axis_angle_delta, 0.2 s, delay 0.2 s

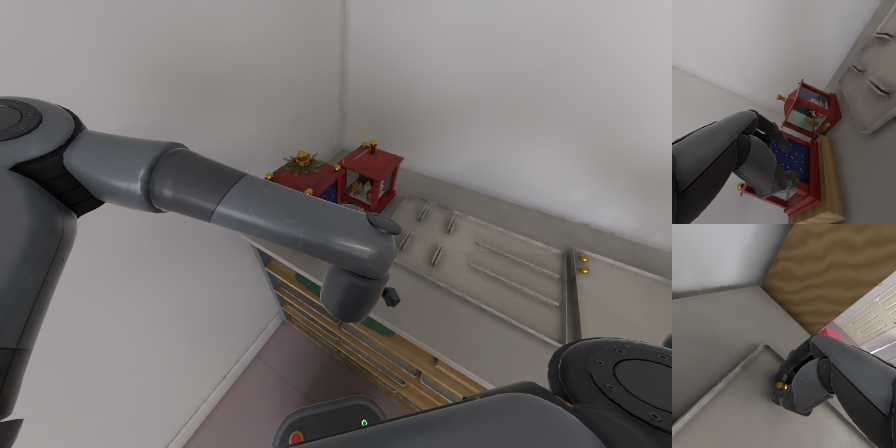R 175 -883 20, 0 1 -100, -58 -82 -1, 10, tips 17 32 124, 25 59 124, 6 58 125, -13 40 63. L 456 -85 146, 61 21 -76, -74 48 -46, 17, tips 17 -23 124, 25 -69 125, 6 -44 75, -13 -40 67. Base. Camera 129 -14 517, 68 -13 -72, -18 -98 0

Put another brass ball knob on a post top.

right position: 0.0 0.0 0.8; rotation: 0.23 0.97 0.06 0.2; gripper: 0.0; thumb: 0.1 1.0 -0.2; index: 0.0 -0.5 -0.2; middle: 0.0 -0.5 -0.2; ring: 0.0 0.0 -0.4
left position: 0.0 -0.1 0.0; gripper: 1.7; thumb: 0.0 0.0 -0.1; index: 0.0 0.0 0.0; middle: 0.0 0.0 0.0; ring: 0.0 0.1 0.0
base: 0.0 0.0 0.0
